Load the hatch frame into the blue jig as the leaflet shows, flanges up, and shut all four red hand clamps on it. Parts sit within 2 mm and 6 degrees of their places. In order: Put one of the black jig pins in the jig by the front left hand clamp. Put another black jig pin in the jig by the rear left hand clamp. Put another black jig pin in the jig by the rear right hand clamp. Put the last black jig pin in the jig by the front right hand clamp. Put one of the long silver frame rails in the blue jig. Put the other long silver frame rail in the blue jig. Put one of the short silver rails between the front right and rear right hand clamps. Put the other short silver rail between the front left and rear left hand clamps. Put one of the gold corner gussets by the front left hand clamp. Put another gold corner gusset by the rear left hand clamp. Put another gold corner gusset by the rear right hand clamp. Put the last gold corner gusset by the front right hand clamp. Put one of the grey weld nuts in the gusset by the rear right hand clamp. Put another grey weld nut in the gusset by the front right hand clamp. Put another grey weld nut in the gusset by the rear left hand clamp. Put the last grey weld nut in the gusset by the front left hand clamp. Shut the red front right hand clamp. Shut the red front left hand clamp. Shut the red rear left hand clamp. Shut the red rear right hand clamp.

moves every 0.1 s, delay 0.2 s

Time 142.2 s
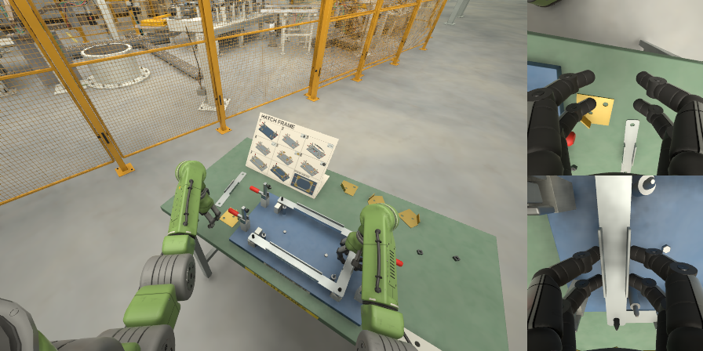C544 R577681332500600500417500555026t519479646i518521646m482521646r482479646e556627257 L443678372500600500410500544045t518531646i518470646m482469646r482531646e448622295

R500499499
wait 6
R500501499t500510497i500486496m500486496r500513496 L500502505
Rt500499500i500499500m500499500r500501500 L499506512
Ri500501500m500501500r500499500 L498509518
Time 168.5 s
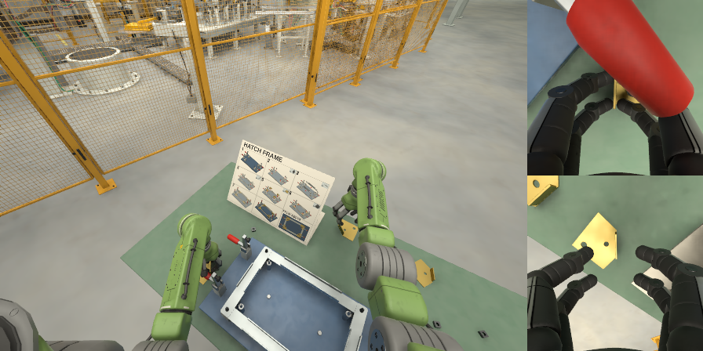C544 R583676372500600500401500484046t519469647i518531647m482531647r482469646e565614297 L451695334500600500402500481001t518508647i518491647m482491647r482510646e452630256

Lt500487494i500517491m500516492r500485492
Lt500477487i500531480m500530482r500471481
Lt500471482i500540471m500538473r500463473
L499495501i500539472
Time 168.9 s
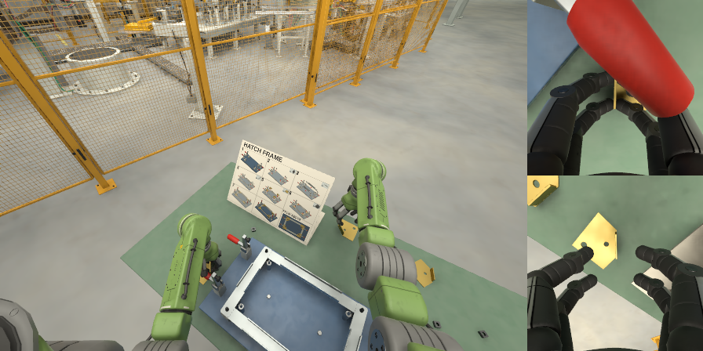C544 R583676372500600500401500484046t519469647i518531647m482531647r482469646e565614297 L451695333500600500402500481000t518507647i518493647m482493646r482507646e452630256

L497488505
L496475511
L495461518
L499450520
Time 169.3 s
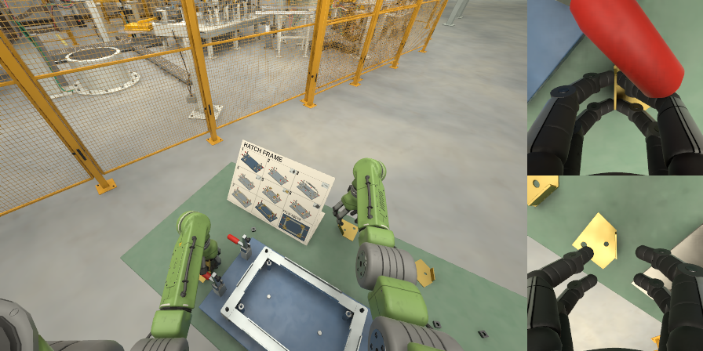C544 R583676372500600500401500484046t519469647i518531647m482531647r482469646e565614297 L451693335500600500402500480000t518506646i518494646m482494645r482506646e452630257

L508444517
L522445507
L536450494
L547459481
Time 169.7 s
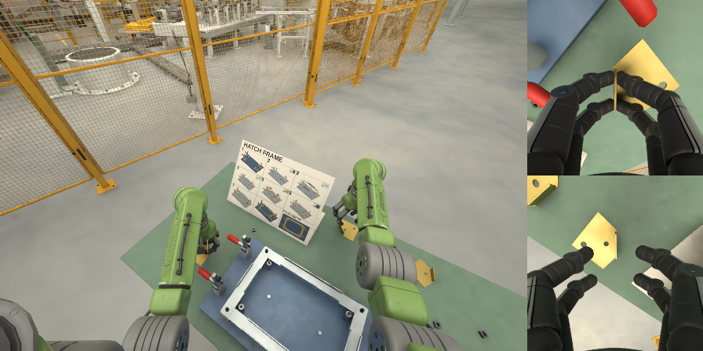C544 R583676372500600500401500484046t519469647i518531647m482531647r482469646e565614297 L452672342500600500402501480000t518506646i518494646m482494645r482506646e452623265

L554468473e510488489
L557476468e510496488
L557482465e509499488
L552487461e506499485
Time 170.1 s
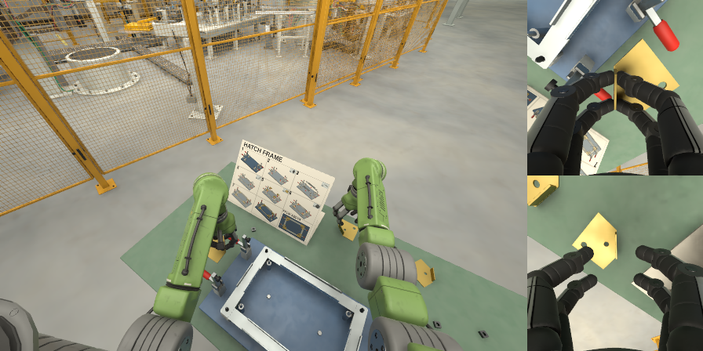C544 R583676372500600500401500484046t519469647i518531647m482531647r482469646e564614297 L469658337500600501402500480000t518506646i518494646m482494645r482506646e455614262

L544492457m500536475e502500482
Re500498501 L529498452e495504477
Re500497501 L510504448e486507469
L495514450
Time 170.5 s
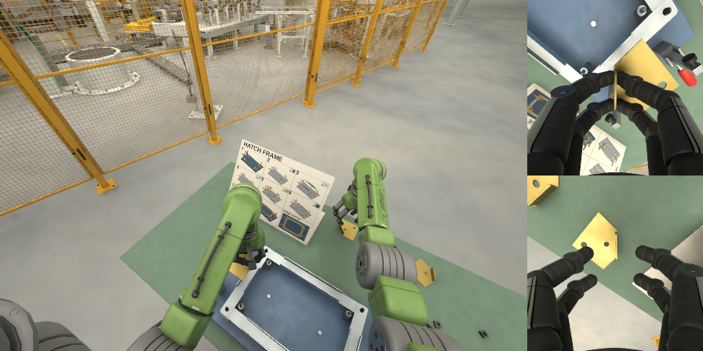C544 R583676372500600500401500484046t519469647i518531647m482531647r482469646e564614297 L491651319500600501402500480000t518506646i518494646m482494645r482506646e457614255

L487526458
L487533470
L490535483
L495530492
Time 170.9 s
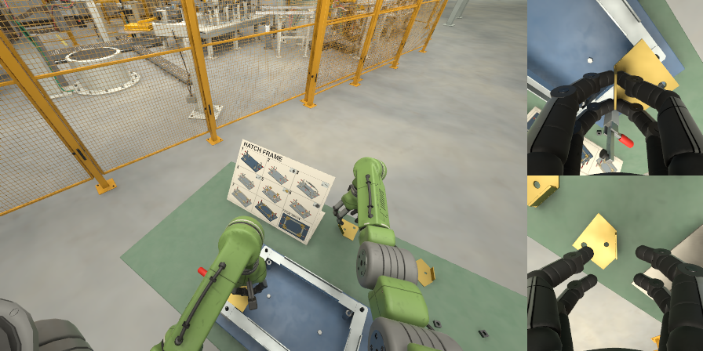C544 R583675372500600500401500484046t519469647i518531647m482531647r482469646e565613297 L490658302501600501402501480000t518506646i518494646m482494645r482506646e450619242

L498522496
L500512498
hold
L499500498
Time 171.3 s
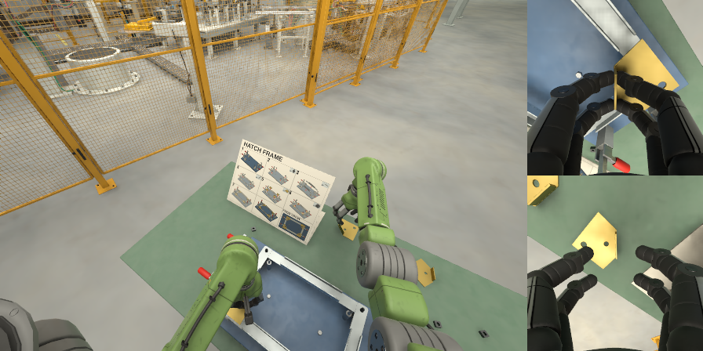C544 R583675372500600500401500484046t519469647i518531647m482531647r482469646e564613297 L488669299501600500402500480000t518506646i518494646m482494645r482506646e446626237

L499499498
hold
hold
L500500500500500503500
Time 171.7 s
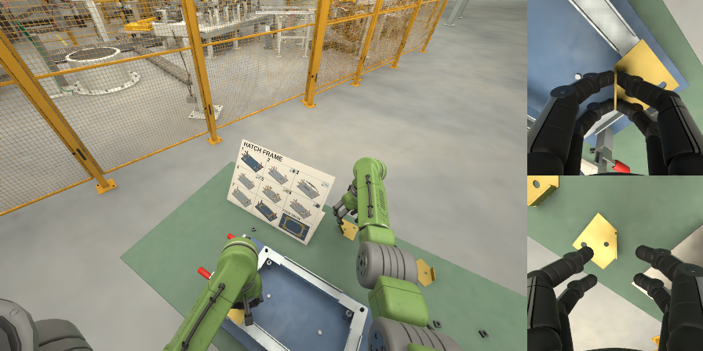C544 R583675372500600500401500484046t519469647i518531647m482531647r482469646e565613297 L488670299501600500402500481000t518506646i518494646m482494645r482506646e446626237

L500501500499501504500
L500503500
L500505499500501501500
L500506499
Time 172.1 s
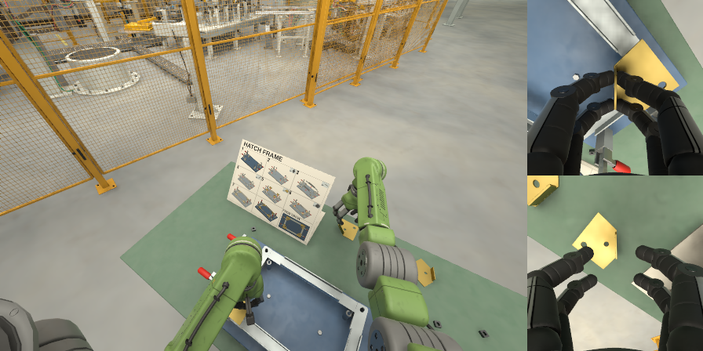C544 R583675372500600500401500484046t519469647i518531647m482531647r482469646e565613297 L488670299498600499402497481000t518506646i518494646m482494645r482506646e447626238

L499507499
L499507499
L500507499m500535476r500463473
L500506499
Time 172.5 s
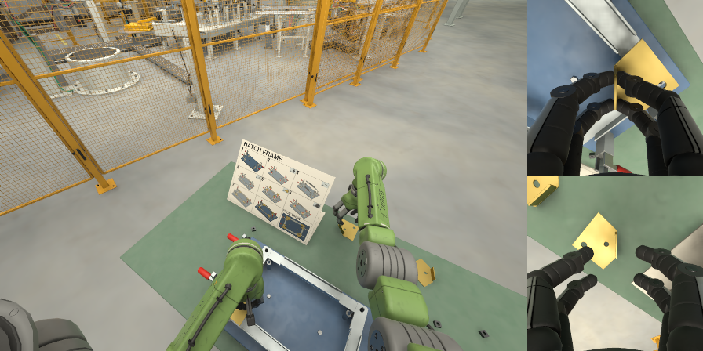C544 R583675372500600500401500484046t519469647i518531647m482531647r482469646e564613297 L488673299497600499402497482000t518506646i518494646m482494645r482506646e447627238

L500506499
L500506499
L500505499
L500504499
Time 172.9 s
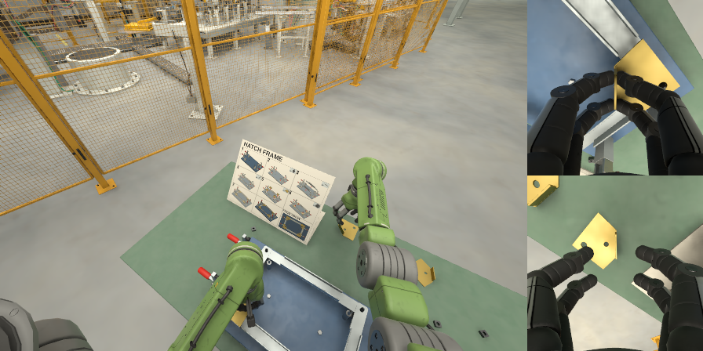C544 R583675372500600500401500484046t519469647i518531647m482531647r482469646e565613297 L488676299497600499402496482000t518506646i518494646m482494645r482507646e447628238

L500503499
hold
hold
hold
